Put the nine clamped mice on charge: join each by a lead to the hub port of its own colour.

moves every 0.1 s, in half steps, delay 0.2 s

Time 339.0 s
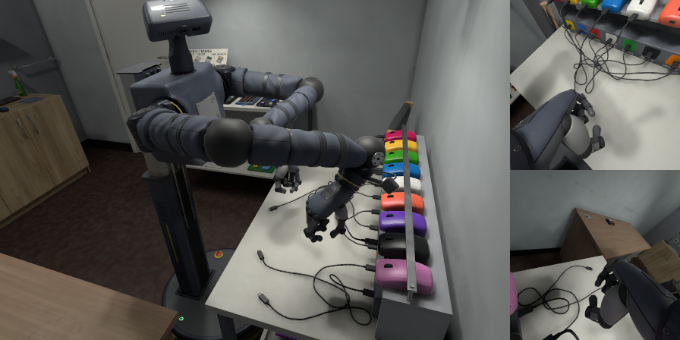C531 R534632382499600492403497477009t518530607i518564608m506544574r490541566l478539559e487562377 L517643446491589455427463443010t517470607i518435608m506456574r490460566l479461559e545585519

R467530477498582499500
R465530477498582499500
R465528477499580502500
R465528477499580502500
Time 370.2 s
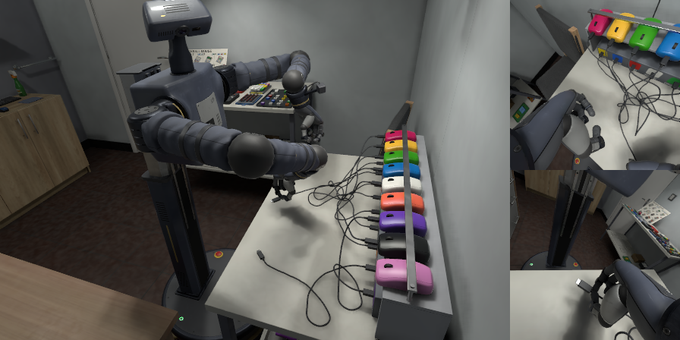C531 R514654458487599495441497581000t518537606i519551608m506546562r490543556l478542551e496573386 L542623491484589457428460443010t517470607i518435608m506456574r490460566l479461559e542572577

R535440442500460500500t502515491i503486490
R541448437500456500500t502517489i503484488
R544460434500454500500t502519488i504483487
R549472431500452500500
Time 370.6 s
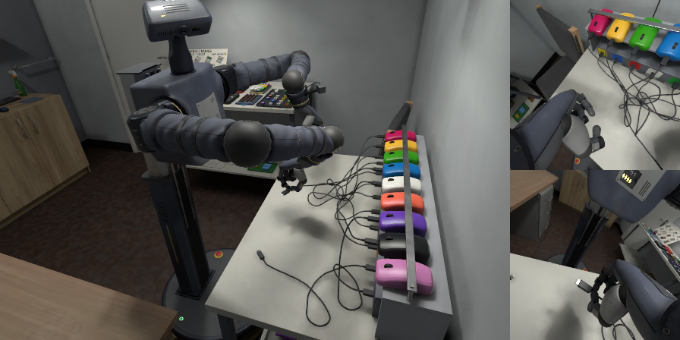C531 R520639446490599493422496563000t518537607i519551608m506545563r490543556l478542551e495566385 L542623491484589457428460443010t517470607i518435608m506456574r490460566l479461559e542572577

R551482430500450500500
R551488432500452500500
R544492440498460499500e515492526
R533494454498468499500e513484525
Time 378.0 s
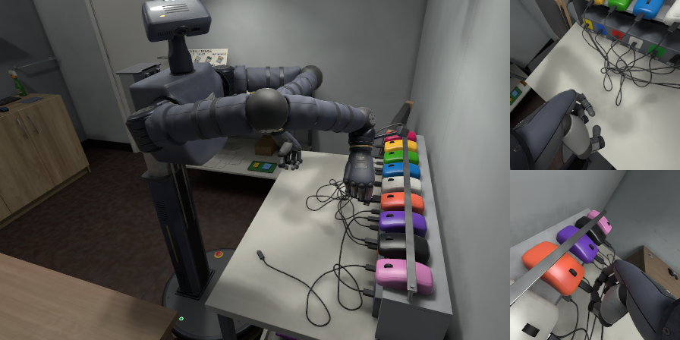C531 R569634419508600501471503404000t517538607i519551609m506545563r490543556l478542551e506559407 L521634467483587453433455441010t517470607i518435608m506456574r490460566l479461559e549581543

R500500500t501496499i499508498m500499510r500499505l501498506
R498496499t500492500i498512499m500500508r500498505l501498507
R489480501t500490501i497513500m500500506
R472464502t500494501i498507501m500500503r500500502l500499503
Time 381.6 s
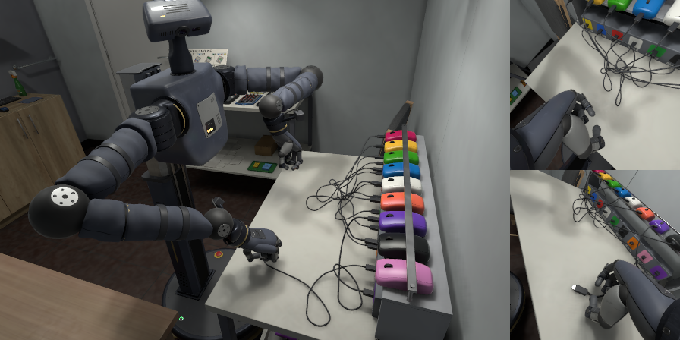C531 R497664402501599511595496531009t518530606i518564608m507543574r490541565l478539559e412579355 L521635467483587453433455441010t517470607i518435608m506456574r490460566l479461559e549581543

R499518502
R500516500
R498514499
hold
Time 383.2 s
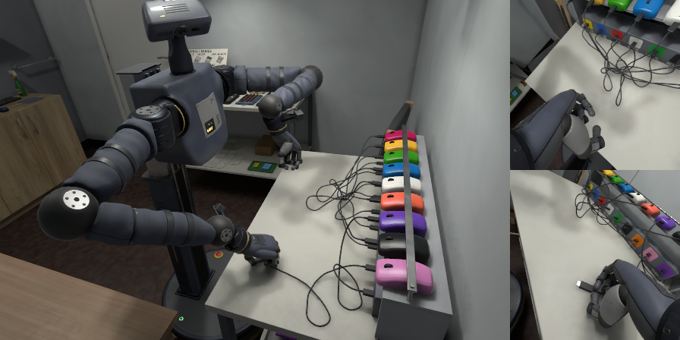C531 R497669403501599511595495531000t517535605i519556608m507543574r490541565l478539559e416580354 L521634467483587453433455441010t517470607i518435608m506456574r490460566l479461559e549581543

Ri502487492m500500497r500500497
Rt502515493m500500497r500500497l500500498
Ri502487492m500500497l500500498
Rm500500497r500500497l500500498
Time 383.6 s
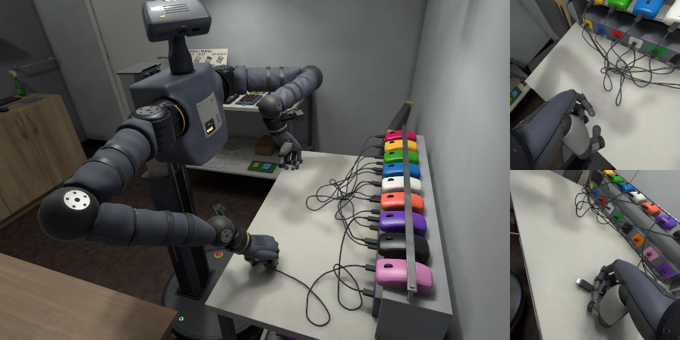C531 R497670403501599511595496531000t518538603i520552605m507543571r490541562l479540557e416580354 L521634467483587453433455441010t517470607i518435608m506456574r490460566l479461559e549581543

hold
Ri503486492m500500497r500501497l500501498
hold
Rm500500497l500501498
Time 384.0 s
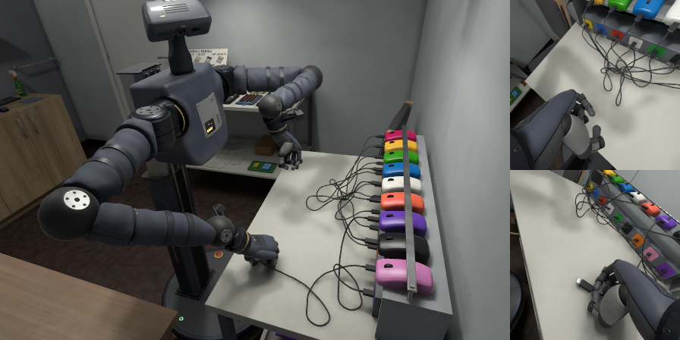C531 R497670403501599511595496531000t517538604i519552606m507544567r490541559l479540554e416580354 L521634467483587453433455441010t517470607i518435608m506456574r490460566l479461559e549581543

Rt502516492i503486491m500501498r499501498l500501498
R499510496499500502500
hold
hold
R500496494499502502500
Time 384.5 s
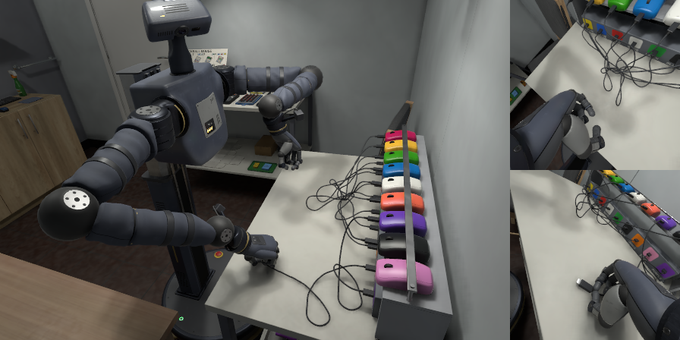C531 R497670403501599511595495531000t517538604i519552606m507544564r490542556l478541551e416580354 L521634467483587453433455441010t517470607i518435608m506456574r490460566l479461559e549581543

R501478490499506502500
R509450486500516500500t502515492i503486491m500501499r500501500
R512430481500526500500t502510495i502489494m500501498r500501499
R520426471498542499500t501507497i501492496
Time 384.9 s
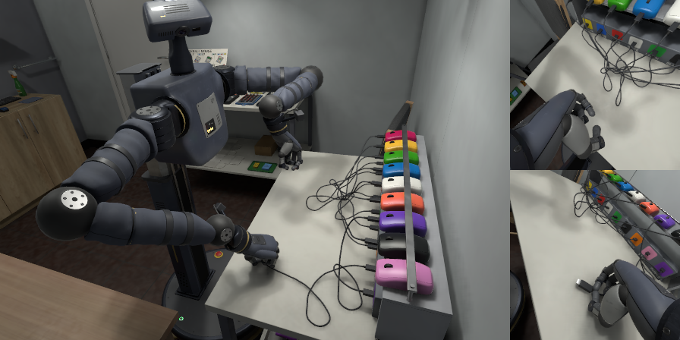C531 R497668402500599511596497529000t517539605i519552607m507545564r490542556l478542551e414580355 L521635467483587453433455441010t517470607i518435608m506456574r490460566l479461559e549581543

R532430460498556499500
R540438452498564499500t502509495i502491494
R540444452497566501500t502511494i502489493m500500501
R540450454497566501500t502513493i503488492
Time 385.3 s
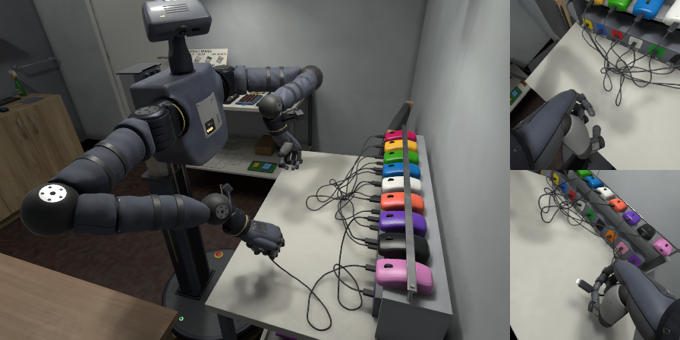C531 R501653395504599510600496499000t517538606i519552608m507546562r490543555l478542551e408578356 L521634467483587453433455441010t517470607i518435608m506456574r490460566l479461559e549581543

R540456458497566501500t502515491i503486490
R540462460497566501500t502516490i503485489
R539466462497566501500t503518489i504483488e584482493 L499500497
R540472466499566502500e593476498 L493500481498502499500
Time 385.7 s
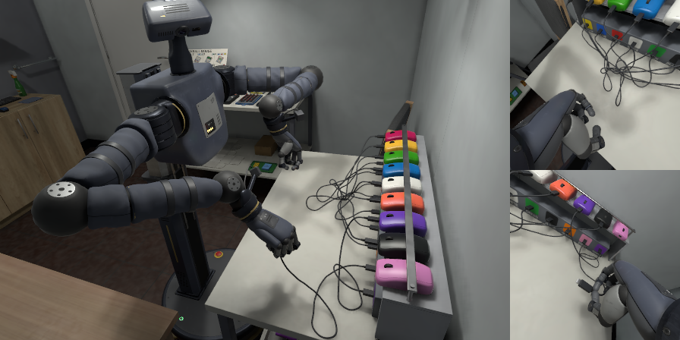C531 R510641385507600505587497451000t517538606i519552608m507545563r490543555l478542551e417577354 L521634467483587453433455441010t517470607i518435608m506456574r490460566l479461559e549581543

R539478470499566502500i504483487 L485502462499506497500
R539482470499568504500 L474502442497510497500
R538484472499566504500 L466500422495512496500
R538488474499566504500t503517490i504484488 L461502410493514496500
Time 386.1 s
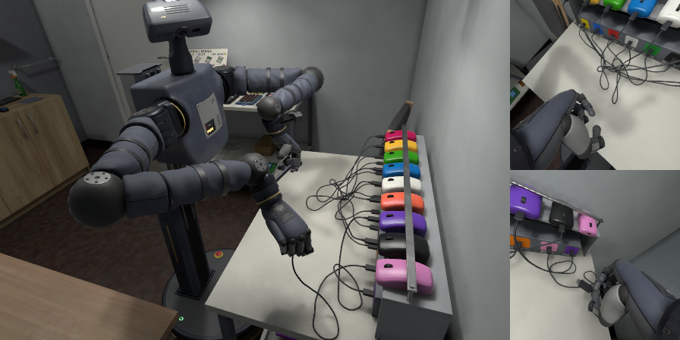C531 R519635377508600501554497416000t517539606i519552609m507545563r490543555l478542551e435572353 L519635463483587453431455443010t517470607i518435608m506456574r490460566l479461559e549581538

R539490477499566502500t502512493i503488492m500500499 L458502405494514494500
R539494477499566502500t502510495i502490494 L457502405494514494500
R541496475499564504500t502509495i502491494 L458502405493514496500
R550506474499560504500t502511494i502489493e584490539 L461502410492514498500
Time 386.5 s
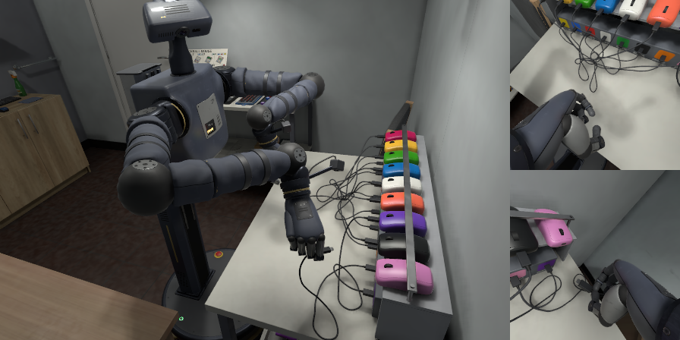C531 R527632371505600498506497400000t517539607i519552609m507545562r490543555l478542551e455570357 L511635444481585451424456452010t517470607i518435608m506456574r490460566l479461559e546582519

R556514474499554502500t502513492i503488491m500500501e580484544 L464500420492514498500
R551512478500536500500t502514491i503486490e565486539 L472500437494510498500
R541510483500516500500t502516490i503485489e545492531 L479502454496506499500
R522506490t503518489i504483487e522498515 L487500475
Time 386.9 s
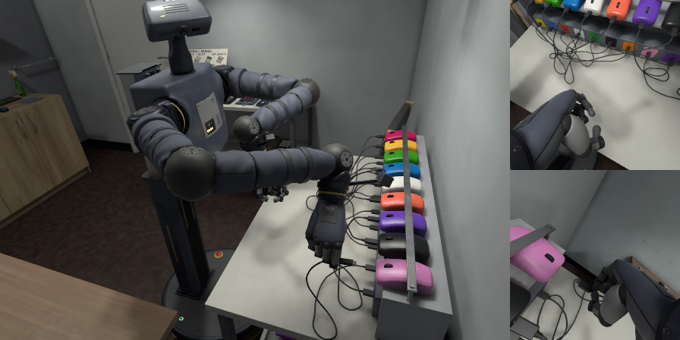C531 R538633365501600496461497408000t517538607i519552609m507545562r490543555l478542551e473569365 L502635424478584450419456462010t517470607i518435608m506456574r490460566l479461559e539582502

R508500496t503517489i504484488 L496498492498502499500
Rt502512493i503488492m500500499
R499500502t502509495i502491494
hold
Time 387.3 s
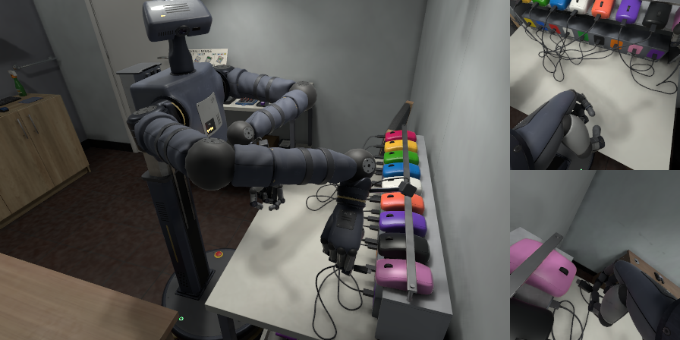C531 R543634363501600496455497411000t517539607i519552609m507545563r490543555l478542551e479568369 L500635417477583449417456465010t517470607i518435608m506456574r490460566l479461559e536582497

hold
R501498498503492497500m500500501
R503498497508484494500
R503498497510482495500
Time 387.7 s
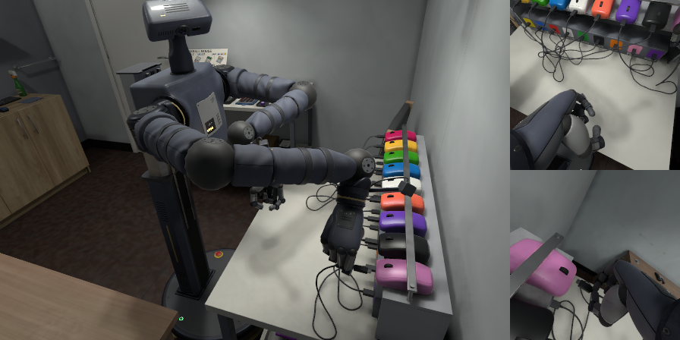C531 R543634363501600496455497411000t517538607i519552609m507545562r490543555l478542551e479568369 L500635418477583449417456466010t517470607i518435608m506456574r490460566l479461559e536582497

R503498497508482494500
R504498499506488495500
R504498499
hold
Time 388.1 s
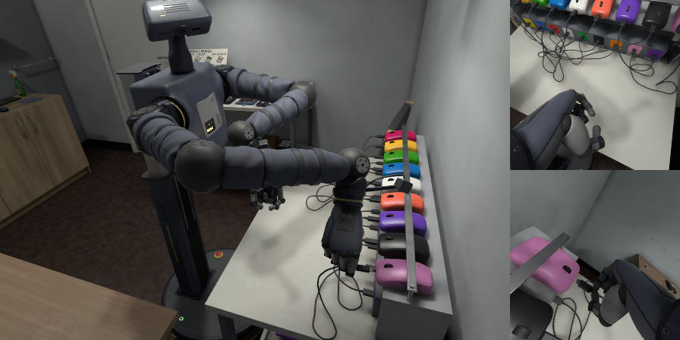C531 R544634363505600502467504406000t517538607i519552609m507545563r490543555l478542551e474567366 L500635418477583449417456466010t517470607i518435608m506456574r490460566l479461559e536582497

hold
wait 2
R500500500
R502500501
R503502499
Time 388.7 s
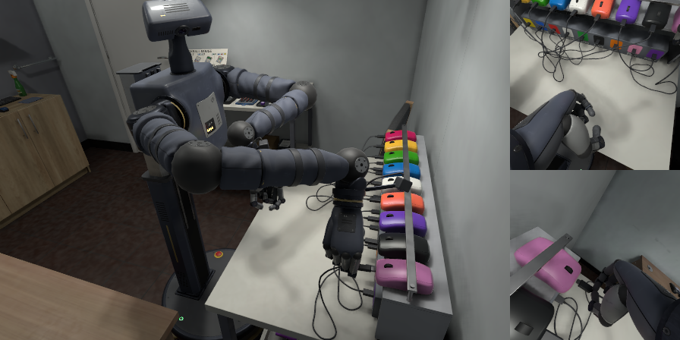C531 R545634362506600504468505405000t517538607i519552609m507545563r490543555l478542551e474567366 L500635418477583449417456466010t517470607i518435608m506456574r490460566l479461559e536582497

R503500499
hold
R504498499
hold
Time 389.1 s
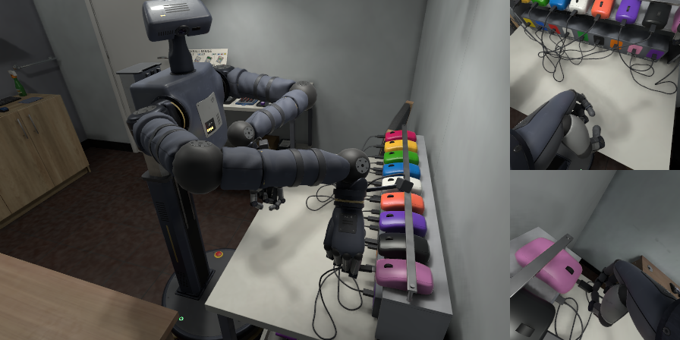C531 R545634362506600504468505405000t517538607i519552609m507545563r490543555l478542551e474568366 L500635418477583449417456466010t517470607i518435608m506456574r490460566l479461559e536582497

R504500499
R504500499t502511494i502489493
R504500499t502513492i503488491
Rt503514491i503486490
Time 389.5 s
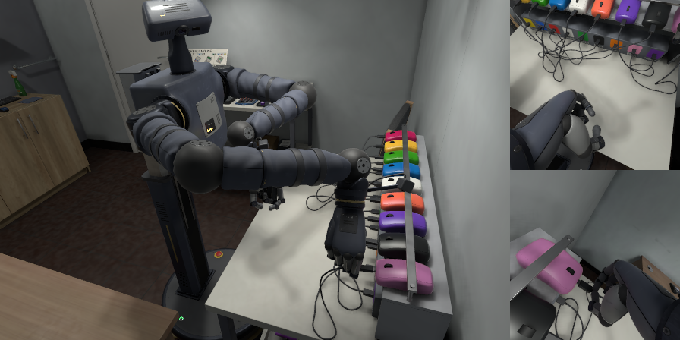C531 R546634362506600504468505405000t517538607i519552609m507545563r490543555l478542551e475568367 L500635418477583449417456466010t517470607i518435608m506456574r490460566l479461559e536582497

Rt503516490i503485488
Rt503518489i504483487
Rt503518488i504483486
R500498500
R495498503
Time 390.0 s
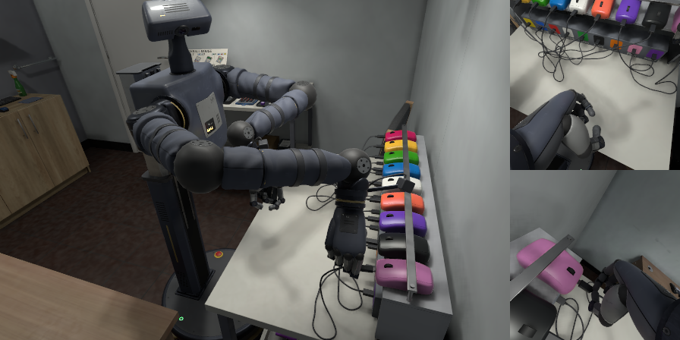C531 R546634362506600503468505405000t517539607i519552609m507545563r490543555l478542551e475568367 L500635418477583449417456466010t517470607i518435608m506456574r490460566l479461559e536582497

R493498502t503517490i504484488
Rt503512493i503488492m500500499
R498500499t502509495i502491494
R501502498
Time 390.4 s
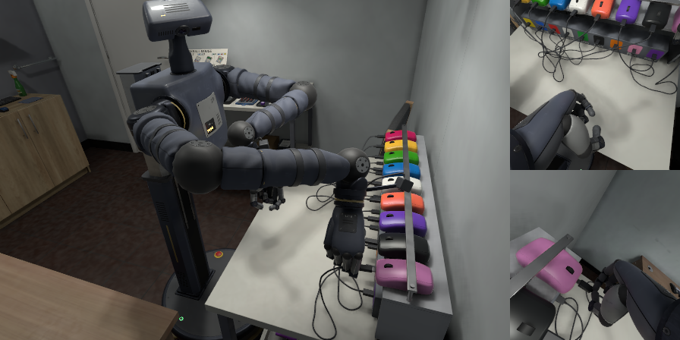C531 R545634362506600503468505405000t517539607i519552609m507545563r490543555l478542551e474567366 L500635418477583449417456466010t517470607i518435608m506456574r490460566l479461559e536582497

R503502499
R503500499m500500501
R503498499
R504498499
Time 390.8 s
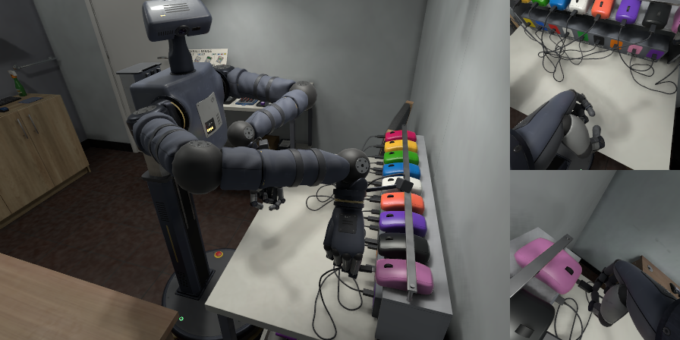C531 R545634362506600503468505405000t517538607i519552609m507545562r490543555l478542551e474568366 L500635418477583449417456466010t517470607i518435608m506456574r490460566l479461559e536582497

R506500500
R506500500t502510494i502490493
Rt502512493i502488492
Rt503514492i503487490
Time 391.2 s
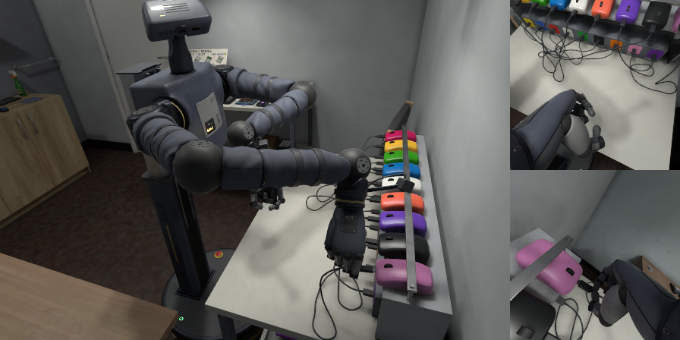C531 R546634362506600504468505405000t517538607i519552609m507545563r490543555l478542551e474568366 L500635418477583449417456466010t517470607i518435608m506456574r490460566l479461559e536582497

Rt503515491i503485489
Rt503517489i503484487
Rt504518488i504482486
hold
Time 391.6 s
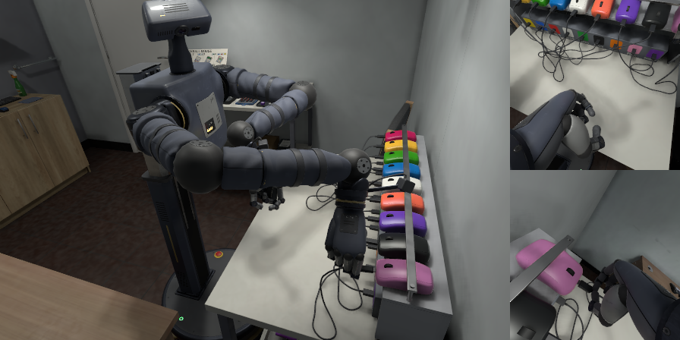C531 R546634362506600504468505405000t516539607i519552609m507545563r490543555l478542551e475568367 L499635418477583449417456466010t517470607i518435608m506456574r490460566l479461559e536582497

hold
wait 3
R504500499
R507500498
R509500497
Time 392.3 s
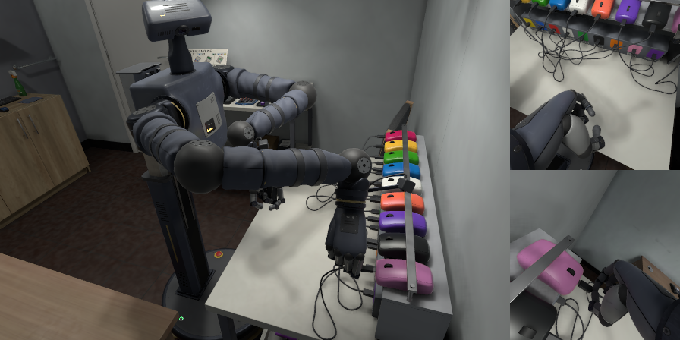C531 R546634362506600503468505405000t517539607i519552609m507545563r490543555l478542551e475568367 L500635418477583449417456466010t517470607i518435608m506456574r490460566l479461559e536582497

hold
R509498497
R511498497
hold
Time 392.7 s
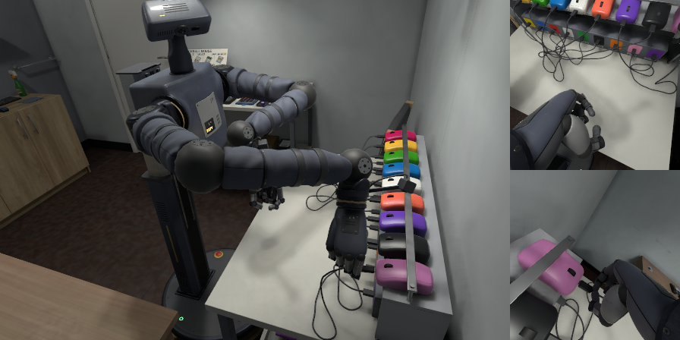C531 R546634362506600504468505405000t516539607i519552609m507545563r490543555l478542551e475568367 L499635418477583449417456466010t517470607i518435608m506456574r490460566l479461559e536582497

R507500498
hold
hold
R503500499t503515491i503486489m500499501r500500501l500500501
R500502500t501502499i500501497m500499505r500499502l501499503 L503500503
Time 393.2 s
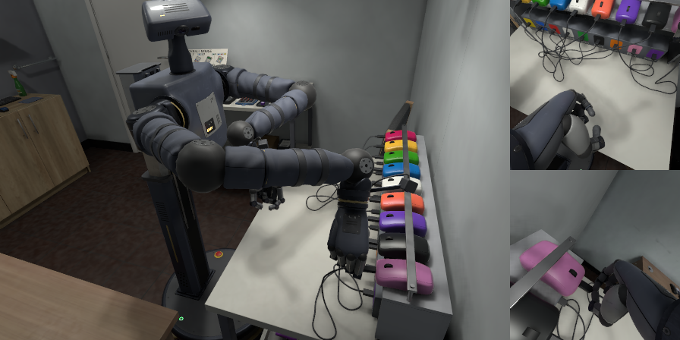C531 R547634361506600503468505405000t516539607i519552609m507545563r490543555l478542551e476568367 L499635418477583449417456466010t517470607i518435608m506456574r490460566l479461559e536582497

Rt498484501i498516499m500497508r500498506l501498507 L510498522502496501500
R498498499t499477501i497525500m499499507r500498509l500498505 L520492544504492501500
R489484503t498477501i497523501l500499503 L531486568505488504500
R478466510t500489500m500501504l500500502 L537484589507486504500
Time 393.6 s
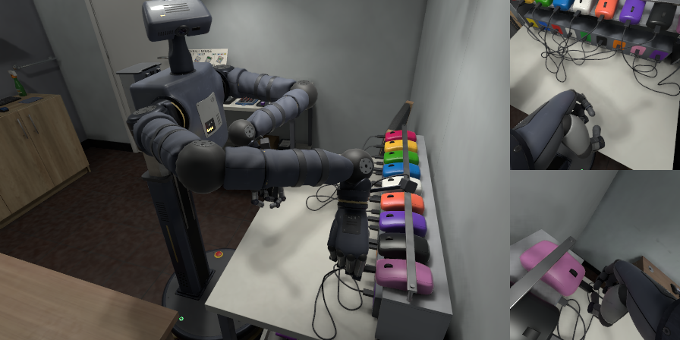C531 R547634361506600503468505405005t516532607i518561608m507543569r490541560l479540555e475568367 L501635421478583449418456463010t517470607i518435608m506456574r490460566l479461559e537582499

R459452517499492502500t500496500r500500502 L544482602507484504500
R443446520499484504500l501500502 L545482604507482504500
R428444521497478503500m500500501 L544482602508482507500
R421444524496472505500 L540482594508484507500e522476591
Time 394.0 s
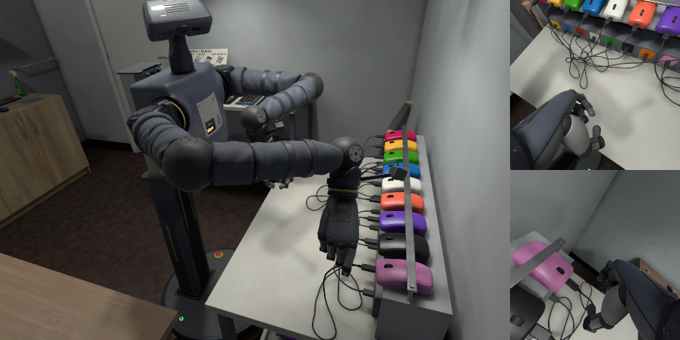C531 R540626364505600503472505404031t515515608i516578608m507544574r490540566l478539558e471565364 L510632440481585451424455453010t517470607i518435608m506456574r490460566l479461559e544580513

R423450524496470505500 L532486577507488504500e513460578
R430456522496472505500 L524490556505490504500e507468559
R443464516499478504500e445492487 L514496529e501488532
R459474510499484504500e461490492 L504498508
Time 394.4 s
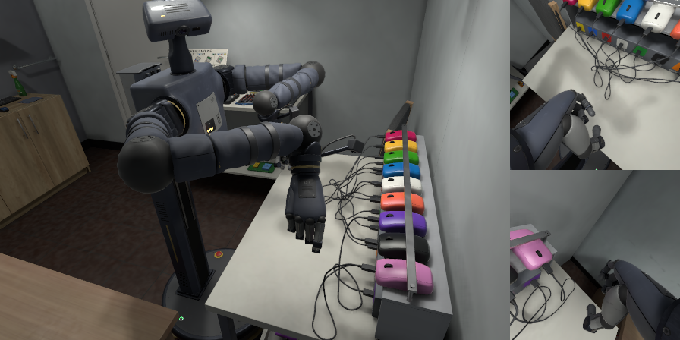C531 R524615369502600501492501400031t515515608i516579608m506544574r490540566l479539559e455560358 L518628459483586453431455443010t517470607i518435608m506456574r490460566l479461559e549575533

R479486506
hold
hold
hold
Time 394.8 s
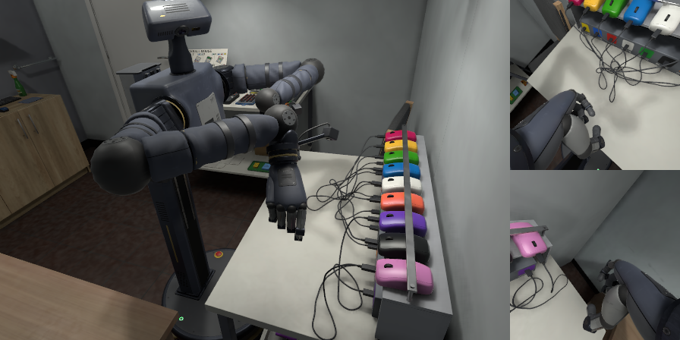C531 R516610371501600500502500400031t515515608i516579608m506544574r490540566l479539559e446559356 L519628461483587453433455441010t517470607i518435608m506456574r490460566l479461559e549573537

L499500502
hold
hold
hold
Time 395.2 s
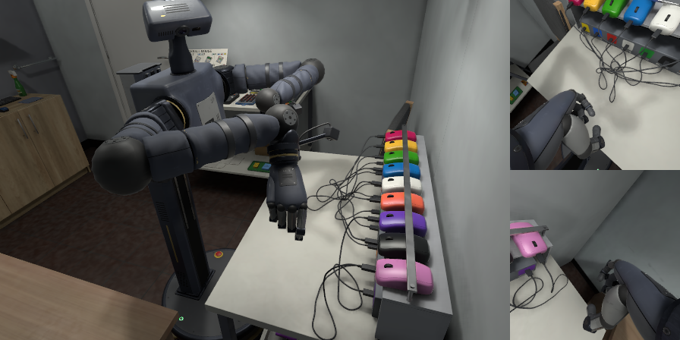C531 R517610371500600500502500400031t515515608i516579608m506544574r490540566l479539559e446559356 L519628461483587453433455441010t517470607i518435608m506456574r490460566l479461559e549573537

hold
hold
hold
hold
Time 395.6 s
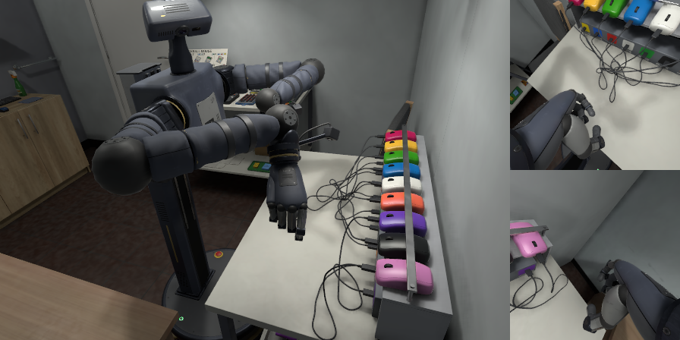C531 R517610371500600500502500400031t515515608i516579608m506544574r490540566l479539559e446559356 L519628461483587453433455441010t517470607i518435608m506456574r490460566l479461559e549573537

hold
hold
hold
hold
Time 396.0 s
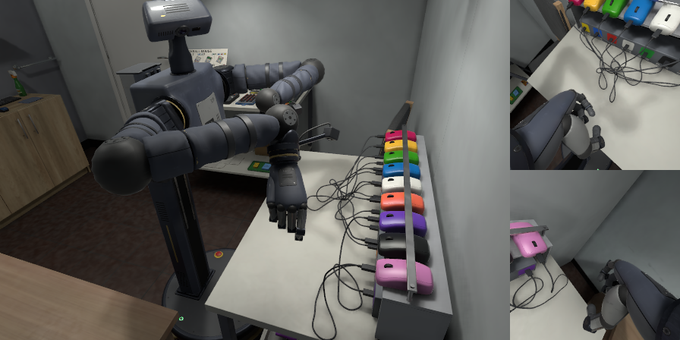C531 R517610371500600500502500400031t515515608i516579608m506544574r490540566l479539559e446559356 L519628461483587453433455441010t517470607i518435608m506456574r490460566l479461559e549573537

done
